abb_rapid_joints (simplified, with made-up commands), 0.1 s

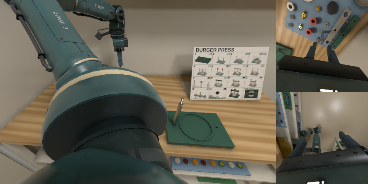R joints -9 120 31 128 -54 86 -132, 307 -281 263, 0 0 -100, 0 -100 0, 110. L joints 35 136 -65 91 -52 73 130, 141 663 214, 1 0 -100, 12 99 0, 36. Torso joints 423. Base. Head 72 39. Camera 55 81 482, 23 74 -64, 95 -30 0
T_ROB_R: MoveAbsJ [-8.8,120.2,30.9,128.0,-54.4,86.3,-132.5], v10, fine, tool0;
T_ROB_R: g_MoveTo 110.0;
T_ROB_L: MoveAbsJ [34.7,136.3,-65.4,90.9,-51.5,73.2,130.5], v10, fine, tool0;
T_ROB_L: g_MoveTo 35.5;
Set_torso [423.2];
Set_base [0.0,0.0,0.0];
Set_head [72.4,39.4];

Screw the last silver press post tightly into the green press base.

T_ROB_L: MoveAbsJ [34.5,136.5,-66.1,92.1,-52.2,71.6,131.5], v50, fine, tool0;
